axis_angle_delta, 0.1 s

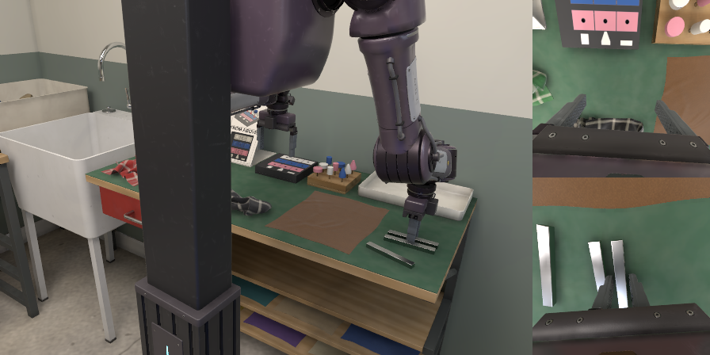R 480 -231 836, 0 0 -100, 100 7 0, 25. L 530 248 961, 0 0 -100, 0 -100 0, 110. Base. Camera -565 -488 1404, 76 53 -38, 58 -81 2

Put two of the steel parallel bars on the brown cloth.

right position: 0.0 0.0 0.0; rotation: -0.59 0.04 0.80 0.1; gripper: 3.1
left position: 0.0 0.0 0.0; rotation: -0.93 0.38 0.01 0.1
base: 0.0 0.0 0.0
